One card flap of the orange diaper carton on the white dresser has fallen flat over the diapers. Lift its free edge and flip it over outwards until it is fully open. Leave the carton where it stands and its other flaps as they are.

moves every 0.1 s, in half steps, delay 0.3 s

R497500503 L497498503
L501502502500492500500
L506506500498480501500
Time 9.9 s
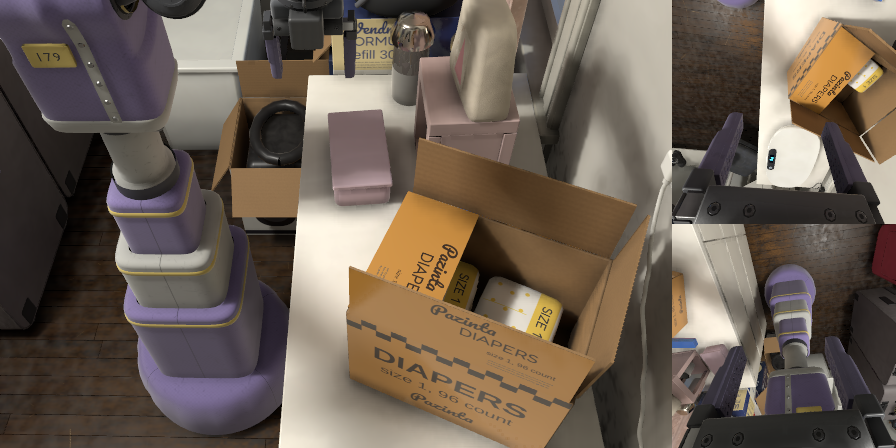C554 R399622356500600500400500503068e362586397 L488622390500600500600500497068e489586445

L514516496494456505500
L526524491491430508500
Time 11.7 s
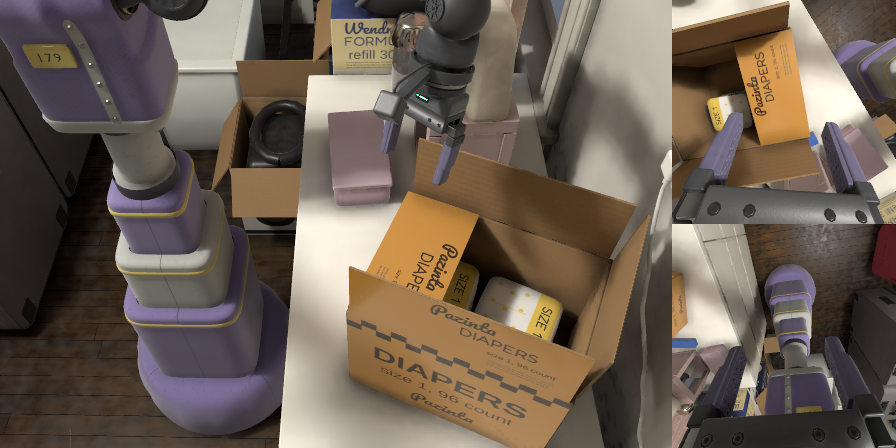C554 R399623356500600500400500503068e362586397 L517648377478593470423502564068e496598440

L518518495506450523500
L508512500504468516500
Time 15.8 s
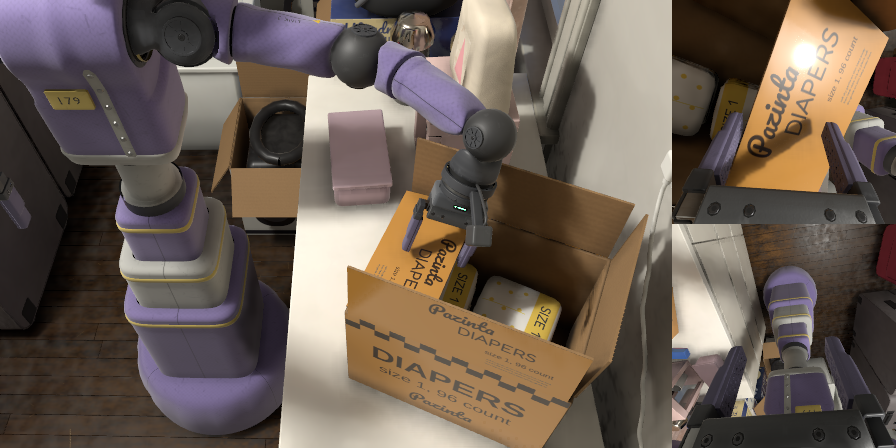C554 R399641356500600500400500503068e358615389 L525688373469590469405473518068e501647430

L460442522
L450442529
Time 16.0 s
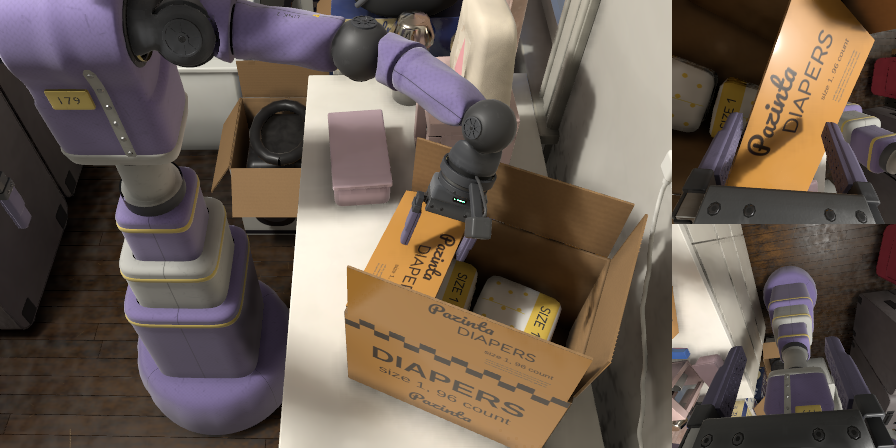C554 R399641356500600500400500503068e358615389 L524685373469590469405473518068e501644432

L440448535
L434460535
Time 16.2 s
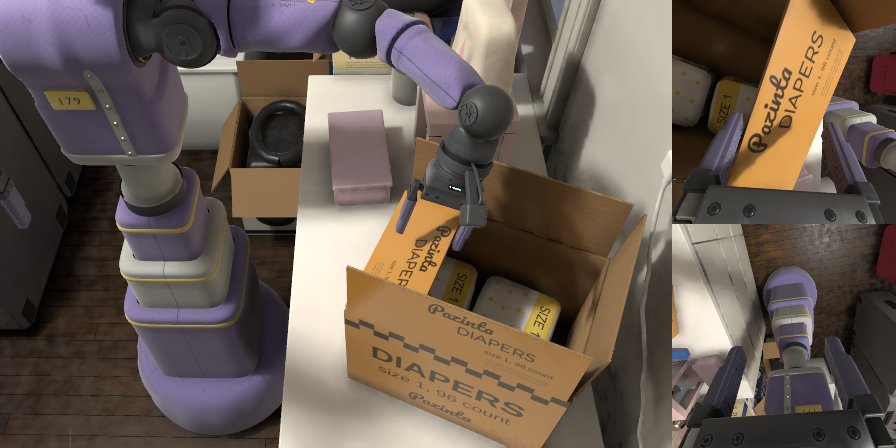C554 R399641356500600500400500503068e358615389 L522678374469590469405473519068e501636434

L430476534
L427490531
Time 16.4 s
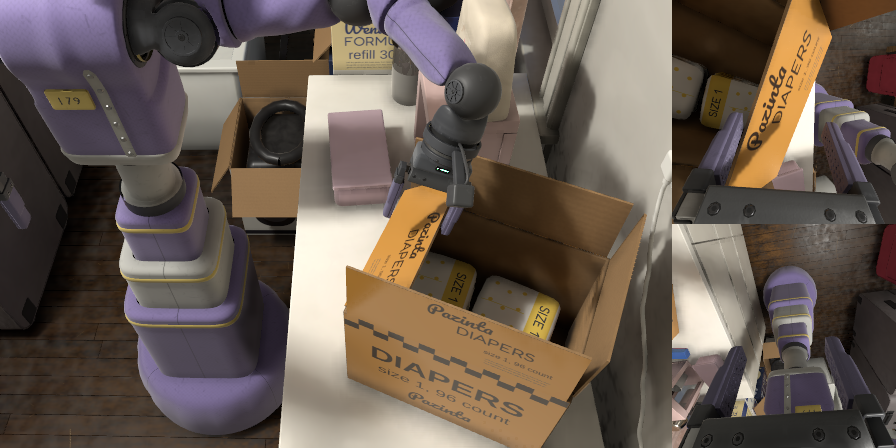C554 R399641356500600500400500503068e358615389 L517672377469590469405474518068e500627439

L429500530499500502500
L435508529
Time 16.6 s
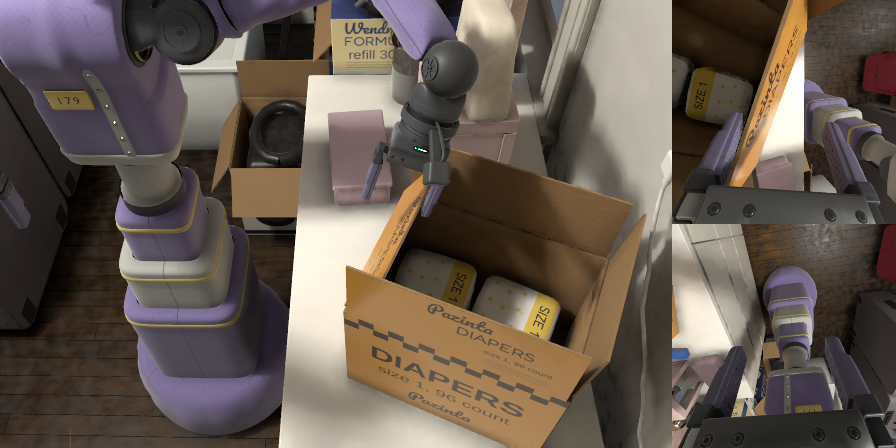C554 R399641356500600500400500503068e358615389 L510667380469590469405473518068e498620446

L444514528
L454518524
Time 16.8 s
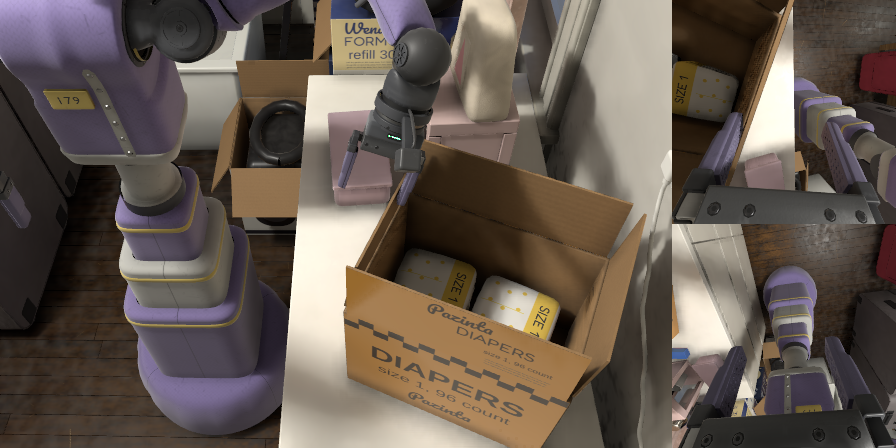C554 R399641356500600500400500503068e359615389 L504666383469590469405473518068e495616451

L464516517
L476510512
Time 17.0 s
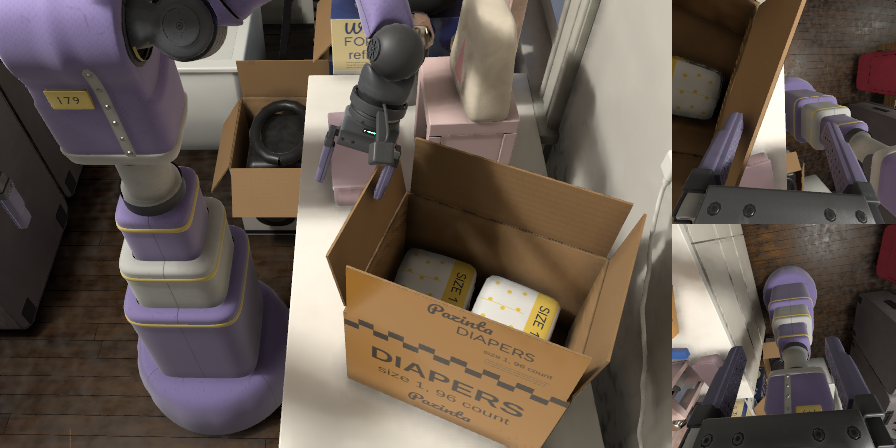C554 R399641356500600500400500503068e359615389 L495667387469589468405473518068e493614455

L490494507
L497472503
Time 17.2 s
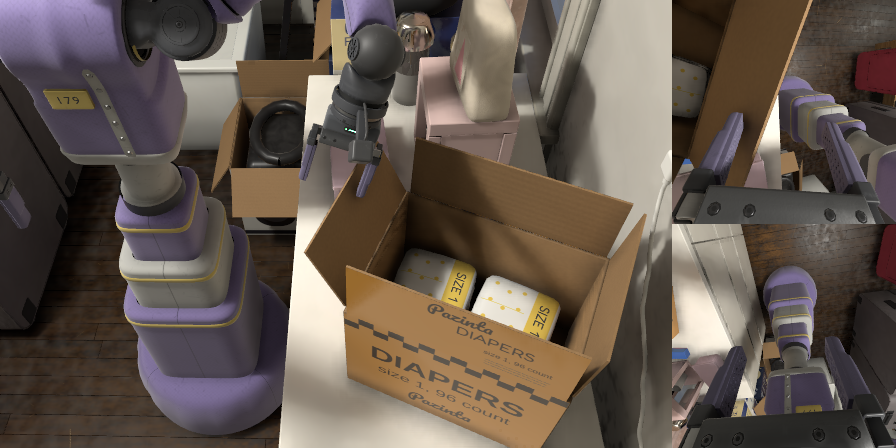C554 R399641356500600500400500503068e359615389 L491669389468589468405473518068e492613458

L494444505
L485424508
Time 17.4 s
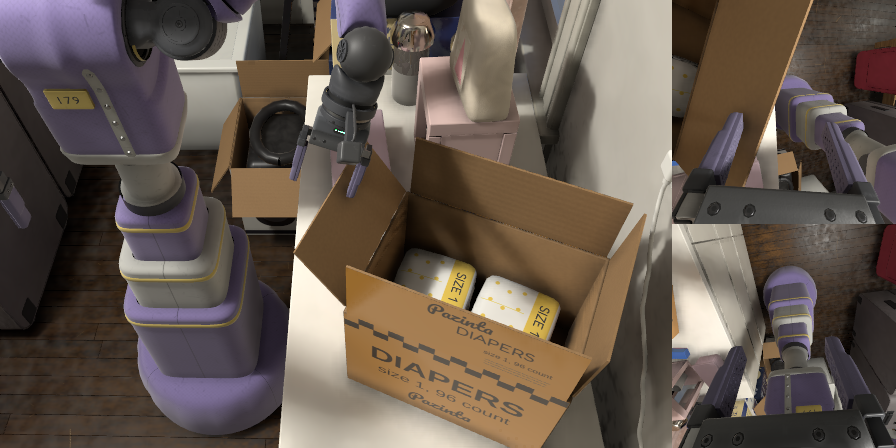C554 R399641356500600500400500503068e359615389 L488671390468589468405473518068e491612459

R496498505 L476414512
L471412514e487490511
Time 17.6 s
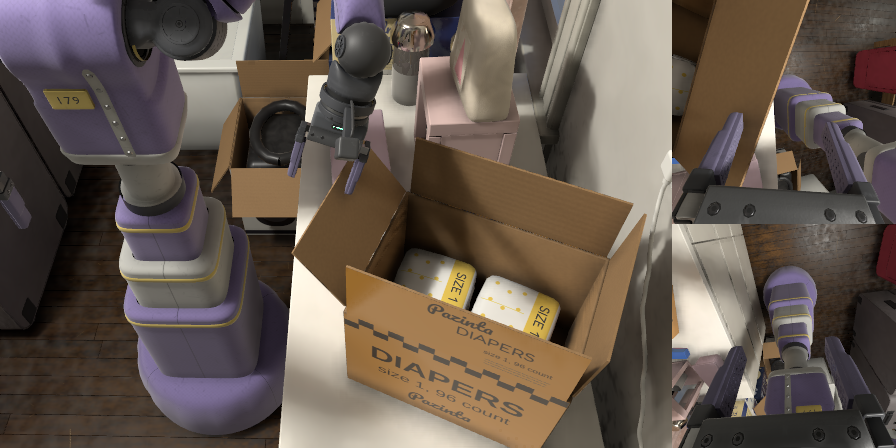C554 R399641356500600500400500503068e359615389 L487668390468589468405473518068e491611459

L471432514e495500509
L476456512e501504504
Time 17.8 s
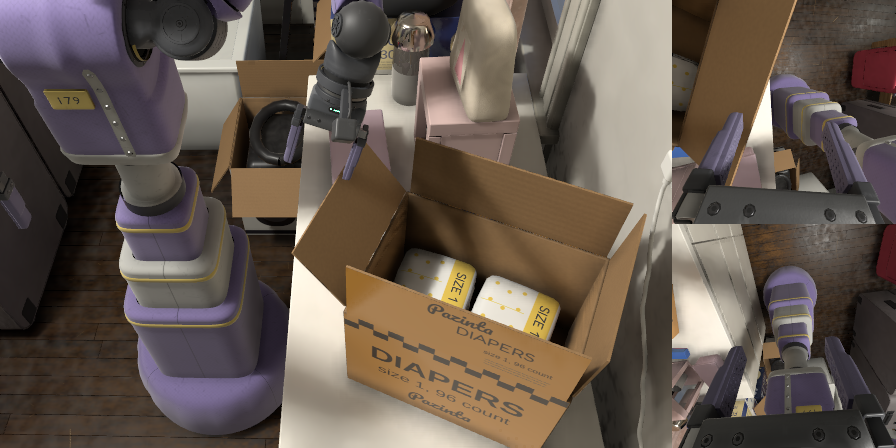C554 R399641356500600500400500503068e359615389 L486660391468589468405473518068e488609461

L487478509e502502499
L494492505e504502495
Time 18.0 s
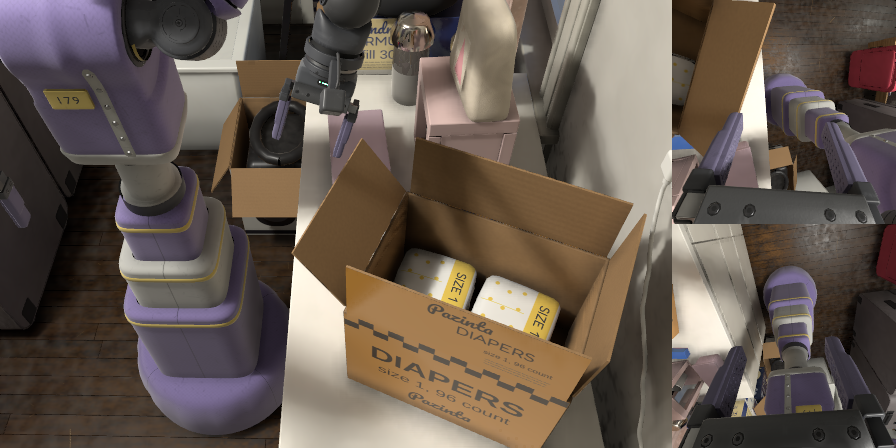C554 R399641356500600500400500503068e359615389 L483651392469590468405473518068e486608463

hold
hold
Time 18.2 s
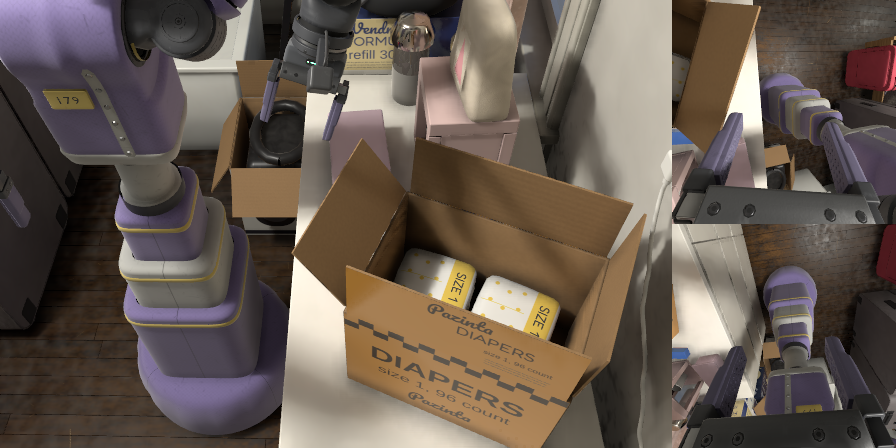C554 R399641356500600500400500503068e359615389 L481646394469590468405473518068e486608464

hold
hold
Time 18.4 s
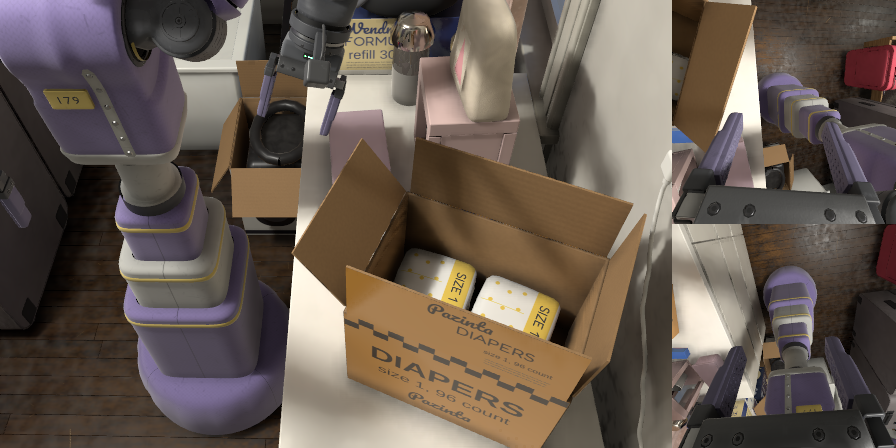C554 R399641356500600500400500503068e359615389 L480645394468589469405473518068e486608464

L496498505
hold
hold
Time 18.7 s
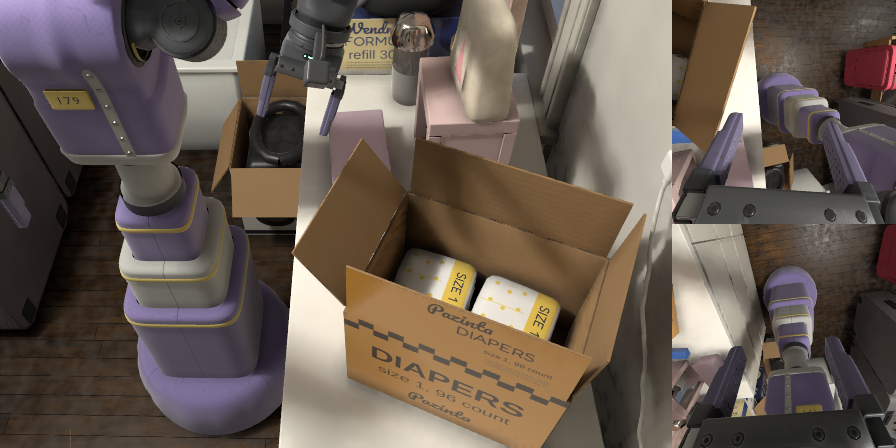C554 R399641356500600500400500503068e359615389 L480645394468589469406473518068e486608464

L497498503
hold
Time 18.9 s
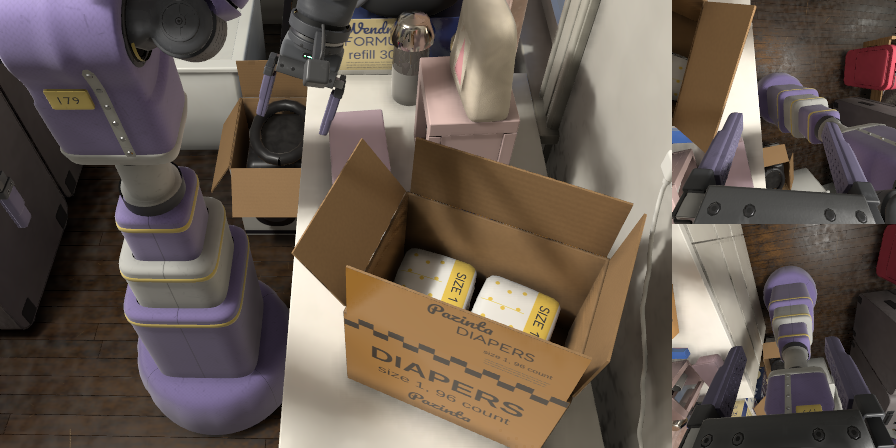C554 R399641356500600500400500503068e359615389 L480645394468589469406473518068e486608465

hold
hold
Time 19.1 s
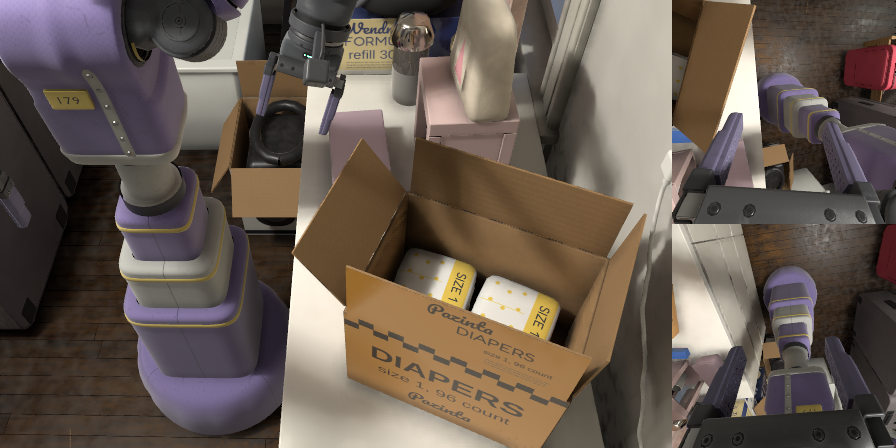C554 R399641356500600500400500503068e359615389 L480645394468589469406473518068e486608465

hold
hold
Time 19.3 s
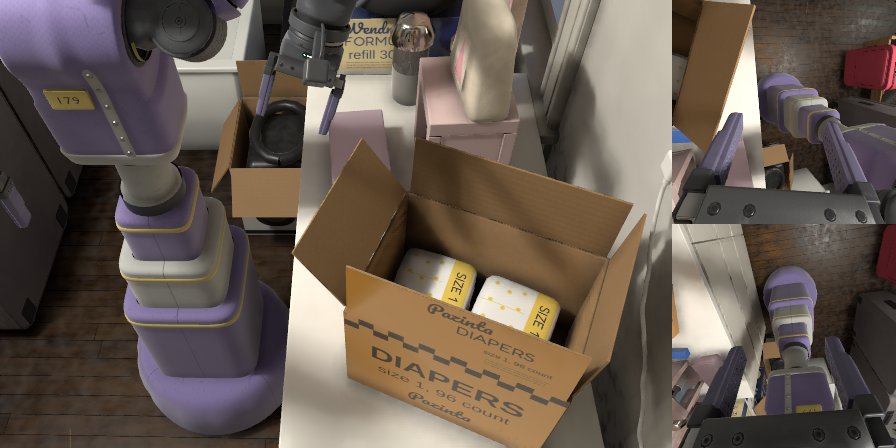C554 R399641356500600500400500503068e359615389 L480645394468589469406473518068e486608465

hold
hold
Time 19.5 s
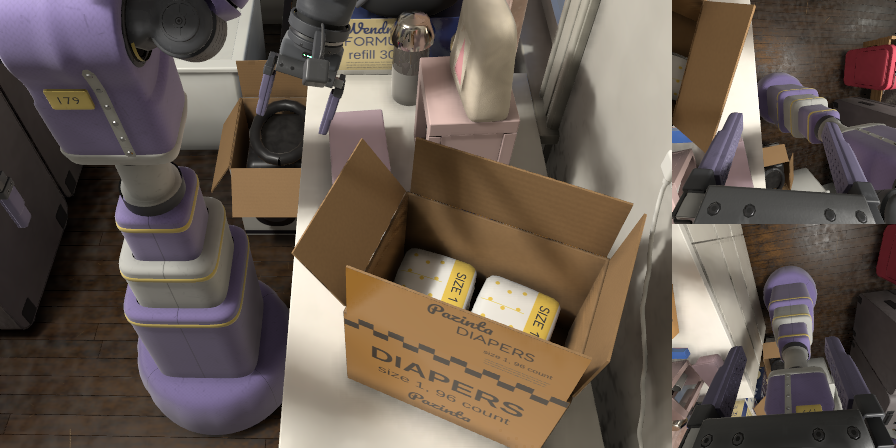C554 R399641356500600500400500503068e359615389 L480645394468589469406473518068e486608465

hold
hold
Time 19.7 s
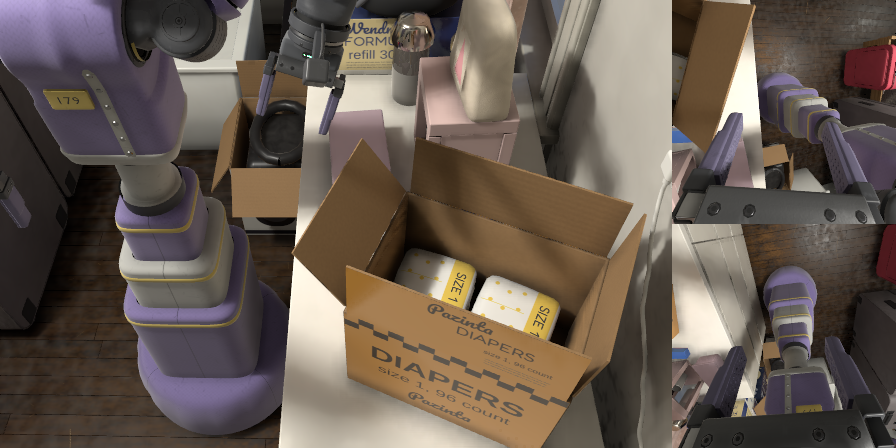C554 R399641356500600500400500503068e359615389 L480645394468589469406473518068e486608465

done
